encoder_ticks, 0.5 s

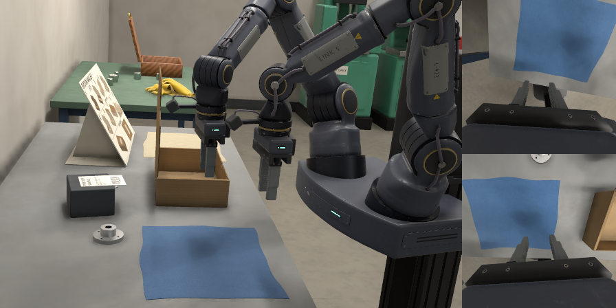R joints -21 40 4 93 -25 59 46, 468 -52 980, -1 0 -100, -12 -99 1, 43. L joints -16 24 1 112 -25 54 27, 402 133 992, 0 0 -100, -12 -99 0, 40. Torso joints 546. Base. Camera 907 1130 1392, -37 -88 -28, -93 36 8
1810,2499,2091,3107,1769,2715,2568,43,1861,2319,2061,3317,1767,2659,2355,40,546,0,0,2048

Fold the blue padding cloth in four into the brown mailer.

1820,2760,2065,2843,1773,2699,2583,40,1822,2511,2027,3343,1691,2458,2437,40,546,0,0,2048
